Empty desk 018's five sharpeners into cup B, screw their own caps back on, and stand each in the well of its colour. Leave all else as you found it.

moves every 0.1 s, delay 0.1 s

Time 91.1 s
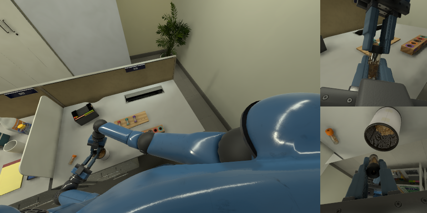C556 R395692292462581455591542500025e488625289 L393696291538510592590520460022e440651229

R501497501517463520500
R502496502513474515500
R502497502507486508500
hold
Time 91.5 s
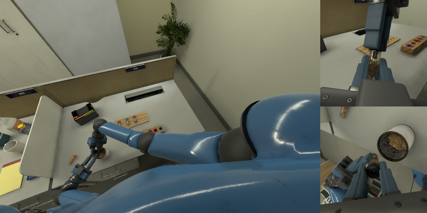C556 R395691293462581455562558552025e489625289 L393696291538510592590520460022e440651229

hold
R500500500500500500500
hold
hold
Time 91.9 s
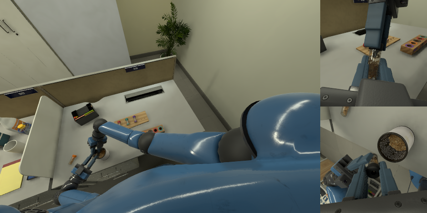C556 R395691293463581455562558553025e489625289 L393696290538510592590520460022e440651229

hold
hold
R503494503503494504500
R505488506505489507500 L500500500500500499500
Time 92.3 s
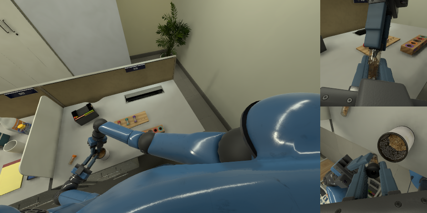C556 R395690293462581455561558554025e489625290 L393696291538510592590520460022e440651229

R506488507504492504500 L502500500497499493500
R505491505501497501500 L503500499493498485500
R503495502 L506500498488497472500
L508500498484496461500
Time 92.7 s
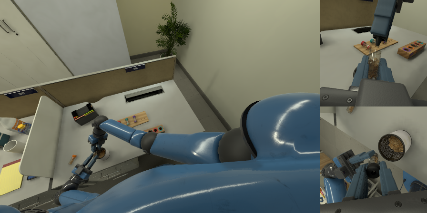C556 R397686296462581455552559562025e492627290 L394697290538511592592501461022e440652229

L508502499482495457500
L508503499481494455500
L508504500481494454500
R500499500 L506504500481495454500
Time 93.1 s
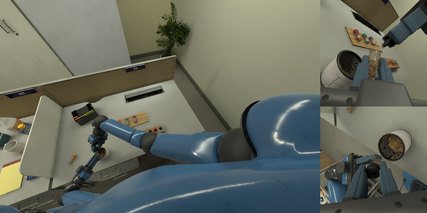C556 R398686296462581455552559562025e492628290 L397698290538511592572434478022e444652229

L504504500481495454500
L503503501480495453500
L502502501480494453500
L500502501481494454500
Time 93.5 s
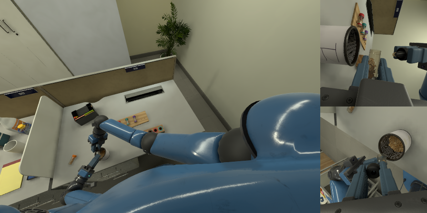C556 R398685296462581455552559562025e492628290 L399699290538511592510401508022e445652229

L498501502481494454500
L496500503481495454500
L495500503481495455500
L494500503482495458500
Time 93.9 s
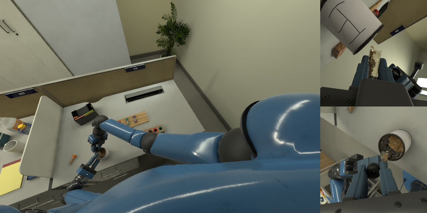C556 R397685296462581455552559562025e492628290 L398700291538511592443425533022e444652229

L495500502487496468500
L497500501492497479500
L499500501496499490500
hold
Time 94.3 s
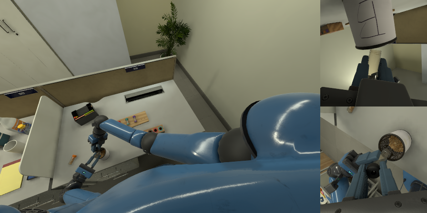C556 R398685296462581455552559562025e492628290 L396700292538511592416462539022e442652229

L500499500499500500500
hold
hold
hold
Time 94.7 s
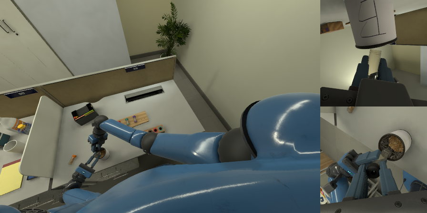C556 R398685296462581455552559562025e492628290 L396700292538512592416463540022e441652229

hold
hold
hold
L500500500
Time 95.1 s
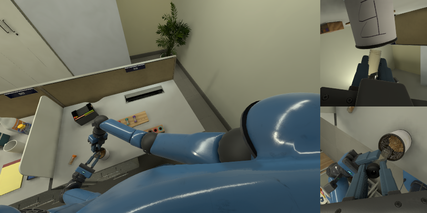C556 R398685296462581455552559562025e492628290 L396700292538512592416463540022e442652229

hold
L501500500502500503500
L502499499504501509500
L504499498508502520500
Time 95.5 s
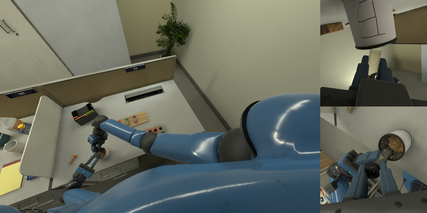C556 R398685296462581455552559562025e492628290 L396700292538511592418459539022e442652229

L505499497514504533500
L506499497518505541500
L506500497519506545500
L504500497519506547500
